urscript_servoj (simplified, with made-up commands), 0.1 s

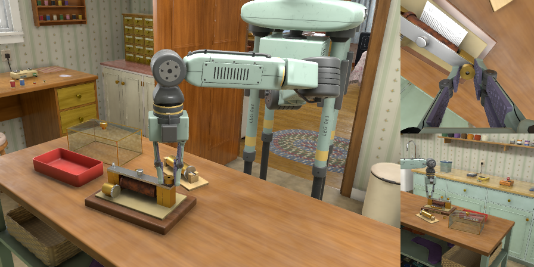R joints -31 110 89 83 -110 -94 -87, 778 -121 948, 1 0 -100, -56 83 0, 23. Torso joints 614. Base. Camera 1394 254 1331, -84 -41 -36, -44 90 2
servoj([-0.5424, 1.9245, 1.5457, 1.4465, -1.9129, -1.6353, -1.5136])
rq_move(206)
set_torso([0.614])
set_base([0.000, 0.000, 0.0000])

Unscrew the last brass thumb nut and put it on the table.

servoj([-0.5428, 1.9359, 1.5556, 1.4414, -1.9301, -1.6305, -1.9936])
rq_move(222)
set_torso([0.613])
